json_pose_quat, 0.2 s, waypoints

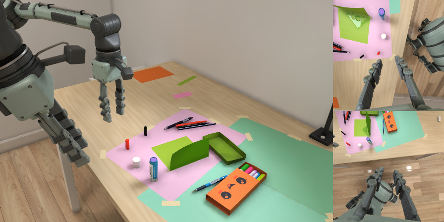R 426 85 289, 29 23 -93, 45 -89 -8, 30. L 378 399 175, -1 0 -100, -44 -90 0, 40. Camera 631 -272 589, -13 85 -51, 99 15 1
{"right": {"position": [0.426, 0.085, 0.289], "rotation": [0.079, -0.957, -0.221, -0.171], "gripper": 0.030}, "left": {"position": [0.378, 0.399, 0.175], "rotation": [0.000, -0.975, 0.224, 0.005], "gripper": 0.040}}

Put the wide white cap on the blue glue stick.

{"right": {"position": [0.431, 0.091, 0.276], "rotation": [0.097, -0.932, -0.274, -0.214]}, "left": {"position": [0.403, 0.390, 0.150], "rotation": [0.001, -0.959, 0.283, -0.002]}}
